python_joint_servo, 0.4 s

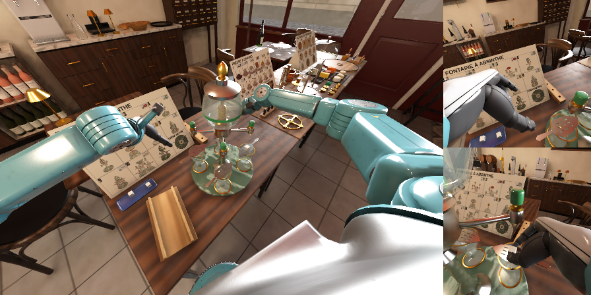R joints 76 53 -77 69 122 -47 -13, 591 -260 141, -19 55 -81, 94 34 1, 7, tips 15 30 124, 16 60 126, 7 45 64. L joints 82 21 -75 106 35 -83 110, 556 -16 234, 16 -48 -86, -94 -34 1, 53, tips 15 0 124, 15 -93 127, 6 -44 74. Torso joints 279. Base. Camera 149 -36 573, 60 -30 -74, -45 -89 0
right.servo_j([1.321, 0.919, -1.347, 1.212, 2.137, -0.826, -0.221])
right.gripper.move(0.007)
right.move_thumb(0.015, 0.030, 0.124)
right.move_index(0.016, 0.060, 0.126)
right.move_middle(0.007, 0.045, 0.064)
left.servo_j([1.424, 0.360, -1.305, 1.851, 0.610, -1.451, 1.915])
left.gripper.move(0.053)
left.move_thumb(0.015, 0.000, 0.124)
left.move_index(0.015, -0.093, 0.127)
left.move_middle(0.006, -0.044, 0.074)
torso.move(0.279)
base.move(0.000, 0.000, 0.000)

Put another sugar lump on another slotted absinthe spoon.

right.servo_j([1.336, 0.929, -1.338, 1.216, 2.144, -0.845, -0.227])
right.gripper.move(0.015)
right.move_thumb(0.015, 0.025, 0.124)
right.move_index(0.015, 0.067, 0.126)
right.move_middle(0.007, 0.044, 0.069)
left.servo_j([1.262, 0.560, -1.366, 1.935, 0.454, -1.262, 1.961])
left.gripper.move(0.029)
left.move_thumb(0.015, -0.020, 0.124)
left.move_index(0.015, -0.079, 0.126)
